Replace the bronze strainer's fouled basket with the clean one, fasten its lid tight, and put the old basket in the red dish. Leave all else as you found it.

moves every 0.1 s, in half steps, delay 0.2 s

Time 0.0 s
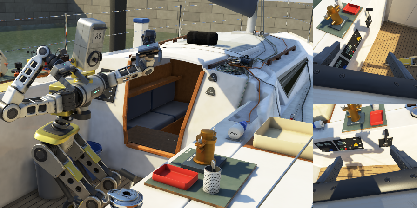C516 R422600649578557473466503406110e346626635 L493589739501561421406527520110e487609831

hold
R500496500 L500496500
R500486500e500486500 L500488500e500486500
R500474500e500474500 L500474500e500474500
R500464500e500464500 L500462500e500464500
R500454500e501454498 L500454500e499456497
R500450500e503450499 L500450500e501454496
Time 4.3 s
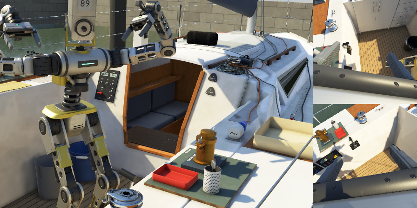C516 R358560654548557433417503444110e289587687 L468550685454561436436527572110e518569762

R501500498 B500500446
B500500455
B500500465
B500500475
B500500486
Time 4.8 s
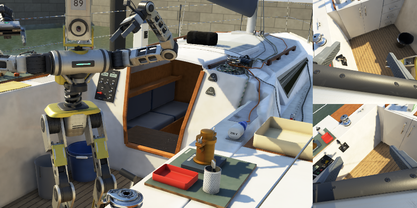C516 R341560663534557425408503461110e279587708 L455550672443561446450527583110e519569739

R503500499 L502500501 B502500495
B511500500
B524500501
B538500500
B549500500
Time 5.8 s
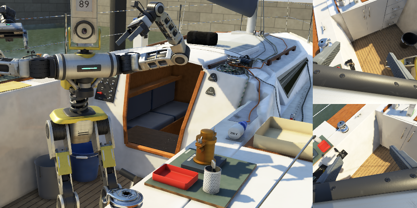C516 R355561633532557424407503463110e294587680 L469550639441561447452527584110e534569705

B533500500
R498498503 B520500500
B507500502
B502500509
B503500522
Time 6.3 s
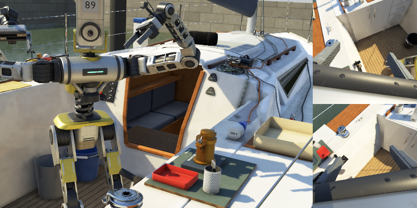C516 R363560618532557424407503463110e302587666 L476550625441561447452527584110e542569690

L503500499 B508500536
B512500548
R503500499 B515501558
R503500499 L502500501 B517501565
B517501570
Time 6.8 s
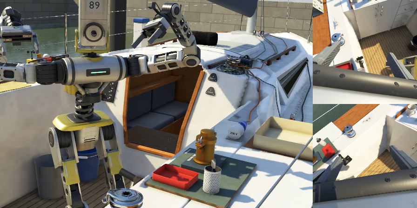C516 R378560607543557430413503450110e311586645 L489550631450561439441527576110e545569705

B517501573
B517501573
B517501570
B516501564
B513501555
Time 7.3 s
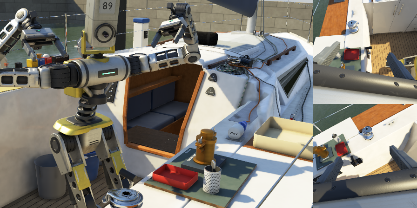C516 R411560591560557444430503428110e336586610 L512550645468561428422527557110e545569731

B510501545
B508500533
R497500501 L498500499 B505500519
hold
hold
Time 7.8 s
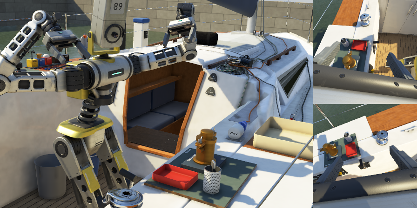C516 R432560587568557454442503419110e354586593 L523550655480561424414527544110e542569745

hold
hold
R500500500 L501500498
hold
hold
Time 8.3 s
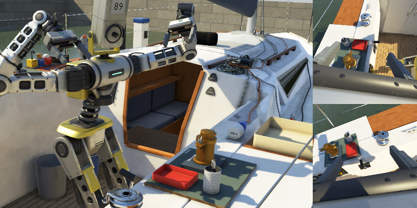C516 R431560587568557454442503419110e354587594 L523550655480561424415527544110e542569745

hold
R526490493501492496496 L514526493508500498494
R556480487501482491488 L529554485517498497484
R589474481502474487500 L543578478525498495500
R609470483503470485480 L550588478530496494489
R604476487504474486500 L546582480528496494500
